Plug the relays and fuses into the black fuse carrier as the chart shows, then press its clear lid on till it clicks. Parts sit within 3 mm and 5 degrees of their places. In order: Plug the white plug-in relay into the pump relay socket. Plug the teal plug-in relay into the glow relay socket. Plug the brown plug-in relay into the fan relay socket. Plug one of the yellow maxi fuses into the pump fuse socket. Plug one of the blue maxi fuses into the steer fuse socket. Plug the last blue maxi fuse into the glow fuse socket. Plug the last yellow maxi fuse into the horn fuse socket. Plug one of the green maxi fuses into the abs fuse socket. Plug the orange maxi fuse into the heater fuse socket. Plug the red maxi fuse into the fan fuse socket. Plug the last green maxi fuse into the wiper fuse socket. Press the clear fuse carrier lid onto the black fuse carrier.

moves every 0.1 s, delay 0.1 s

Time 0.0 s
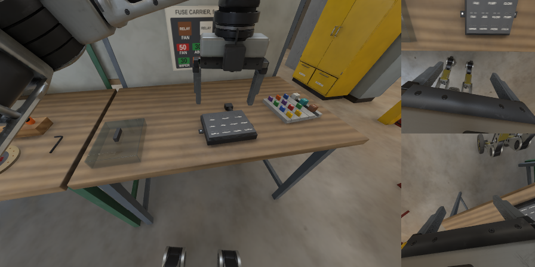C545 R609542289500600500400500505110e626509222 L513543320500600500600500496110e444506306 E503545

hold
B501500497
B502500489
B504500478
L501500500 B506500467
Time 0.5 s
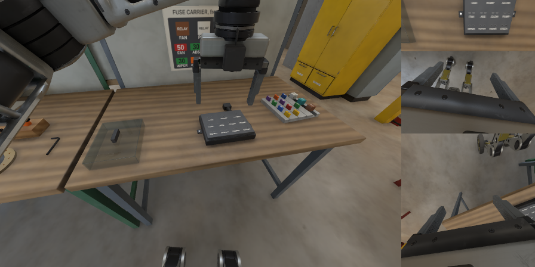C545 R609542289500600500400500505110e626509223 L513543320500600500600500496110e444506305 E503545

R501500499 B509500457
L501500500 B511499448
B512499440
B513499433
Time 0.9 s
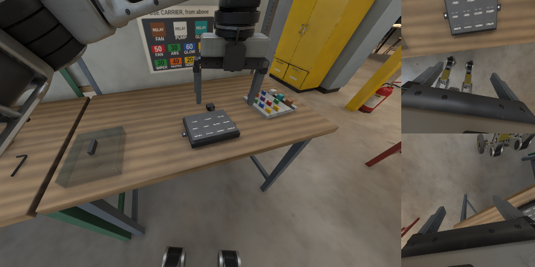C545 R609542288500600500400500505110e626510224 L513543320500600500600500495110e443506304 E503545

B515499427
R500500499 B516499423
B516499421
B516499420
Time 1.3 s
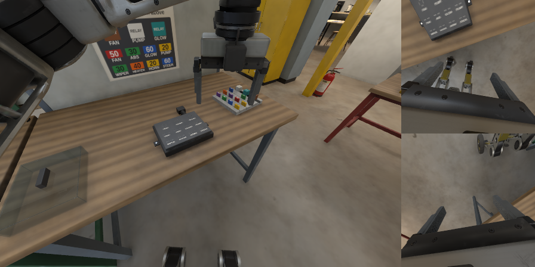C545 R609542288500600500400500505110e626510225 L513543320500600500600500496110e442506303 E503545

L501500499 B516499420
B515499422
L500500500 B514499426
B514499432
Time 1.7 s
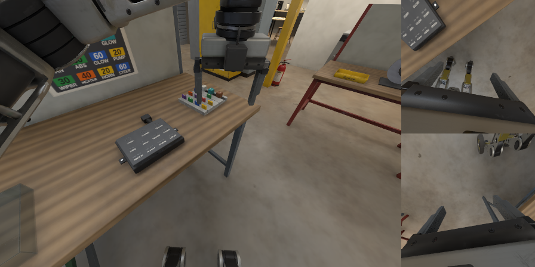C545 R609542288500600500400500505110e626510225 L513543320500600500600500496110e443506303 E503545

R500500500 B513499438
B511499446
B509500455
B507500465
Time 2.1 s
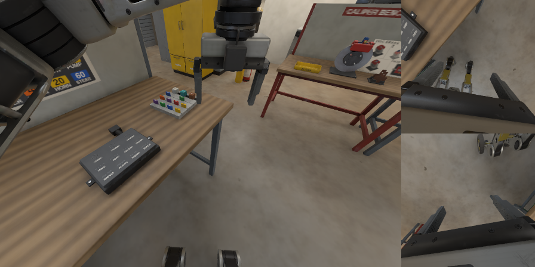C545 R609542288500600500400500505110e626510224 L513543320500600500600500496110e443506304 E503545

R499500501 L499500500 B505500475
R499500501 B502500486
R499500501 L499500500
hold
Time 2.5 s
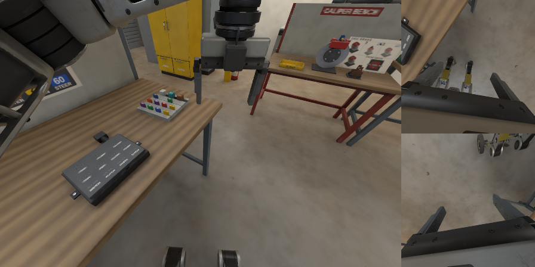C545 R609542289500600500400500505110e626510223 L513543320500600500600500496110e444506306 E503545

hold
hold
hold
hold
hold
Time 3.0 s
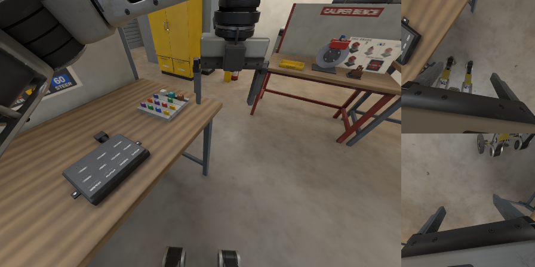C545 R609542289500600500400500505110e626509223 L513543320500600500600500495110e444506306 E503545

B501500504
B504500513
B507500524
R499500502 B511500534
L499500501 B514501542
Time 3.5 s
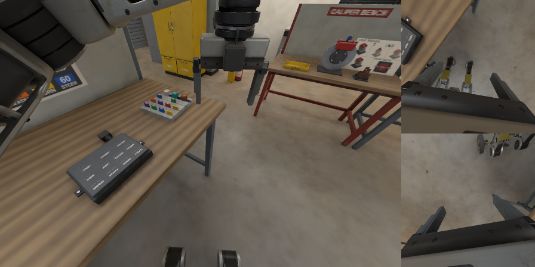C545 R609542289500600500400500505110e626509223 L513543320500600500600500496110e444506306 E503545

B516501551
B518501559
L499500500 B520501566
R500500501 B522501571
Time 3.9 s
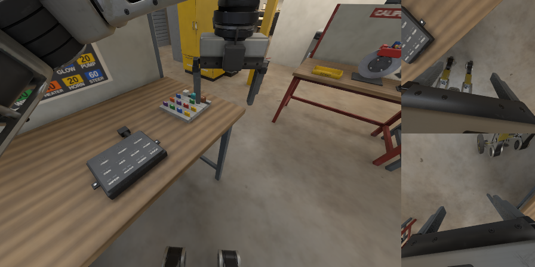C545 R609542289500600500400500505110e626509223 L513543320500600500600500496110e444506306 E503545

R499500501 B524502576
B525502579
B525502581
B525502581
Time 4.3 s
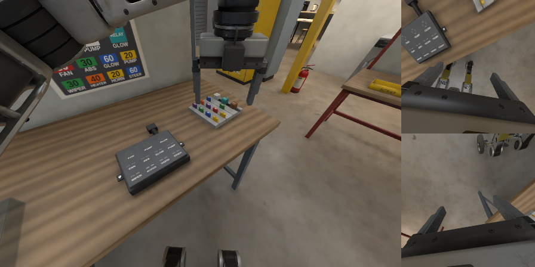C545 R608542289500600500400500505110e626509223 L513543320500600500600500496110e444506306 E503545

R500500500 B525502581
B525502579
B524501576
B522501571
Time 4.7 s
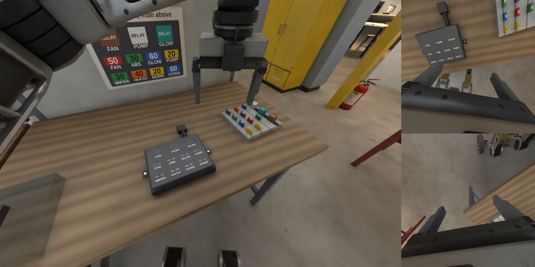C545 R608542289500600500400500505110e626509223 L513543320500600500600500496110e444506306 E503545

B520501566
B518501559
B516501552
B514501543
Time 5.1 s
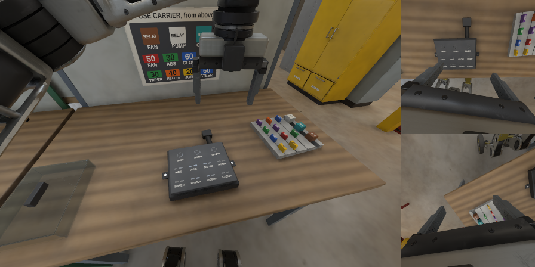C545 R608542289500600500400500505110e626509223 L513543320500600500600500495110e444506306 E503545

R500500499 B511500534
L501500499 B507500524
R501500498 B504500514
hold
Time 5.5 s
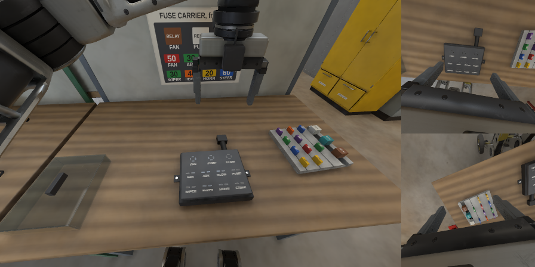C545 R608542289500600500400500505110e626509223 L513543320500600500600500496110e444506306 E503545

hold
hold
hold
hold
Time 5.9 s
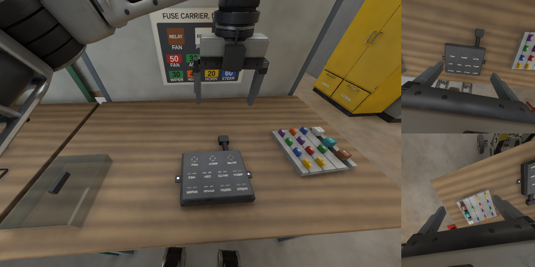C545 R609542289500600500400500505110e626509223 L513543320500600500600500496110e444506306 E503545

E503502
E515511
E526519
E527519
hold
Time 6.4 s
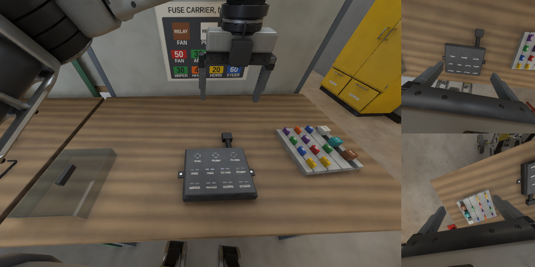C547 R611541284500600500400500509110e626509217 L517542320500600500600500491110e448505309 E505547

hold
hold
hold
hold
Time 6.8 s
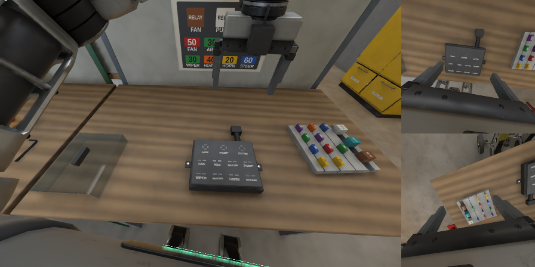C549 R614540278500600500401500516110e625508210 L523542319500600500599500485110e453504312 E509550

hold
R500501500500501500460 L496500500
R503508498500508500460e496493492 L478502497500499500500e475492499
R506515495500515500460e494490487 L457504494500497500500e454492498
R506517494500519500474e494493487 L446504493500496500500e445499498
R506518496500519500500 L445504493500496500500e446506496
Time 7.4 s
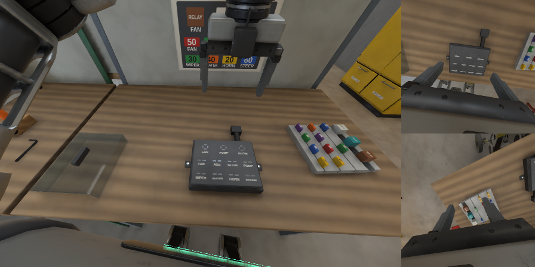C549 R616544277500600500404500526065e623506207 L513542318500600500599500487110e443502312 E509550

R507518497500519500500 L446504493499496500500e447508492
R507517498500519500500 L445504493499497500500e447508487
R507516499500519500500 L445504493500497501500
R507516500500519500500 L445504493500496501500
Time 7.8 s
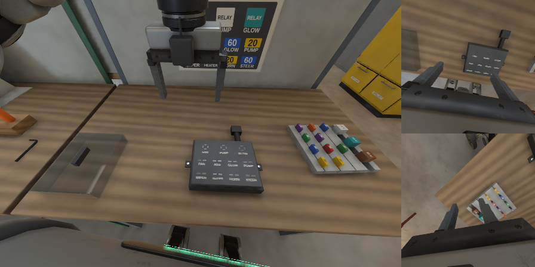C549 R618551275500600500415500553048e622504204 L490544315501600500600499492110e420505309 E509550

R507516500500519499500 L446504493499496501500
R506515501500519499500 L445504493499497500500
R506514503500518500500e503505502 L445504494500497500500
R506514504500518500500e504507504 L445505493500496501500
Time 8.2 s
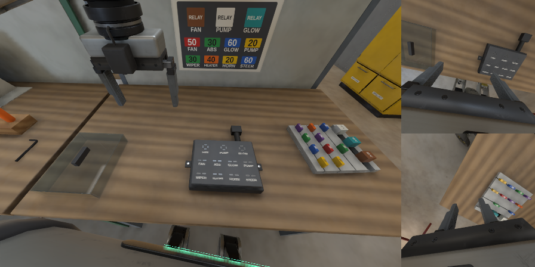C549 R621558275500600500433500574048e621503203 L467546312501600500600499497110e398511298 E509550

R506514504500519500500 L446505493500496501500
R505514505500519500500 L445504493499496501500
R505513507500519500500 L445504493499497501500
R505513508500519500500 L446504494500497501500
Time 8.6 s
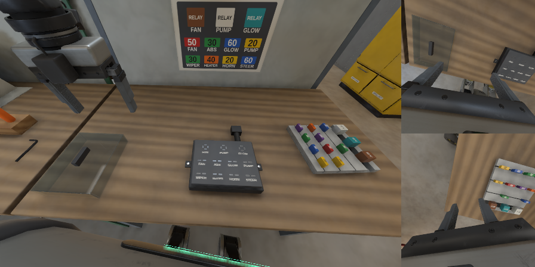C549 R624564277500600500456500590048e623506205 L444548309501600500600499503110e382518281 E509550

R505512508500519500500 L446504494500496500500
R505511509500518500500 L446504493500496500500
R505511510500518500500 L446504493500497501500
R505511511500519500500 L450504494500497501500
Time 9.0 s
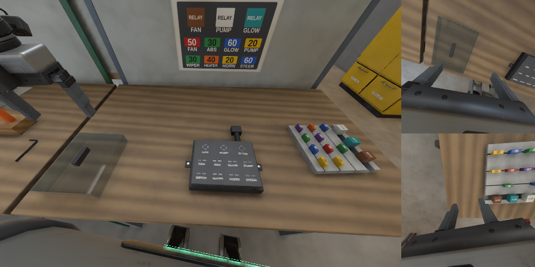C549 R626570281500600500483500599048e625509209 L420550306501600500600499508110e372525261 E509550

R505510512501519499500 L468502496
R505510513501519499500 L488501499500499501500
R505510515500519500500 L499500501
R504509515500518500500
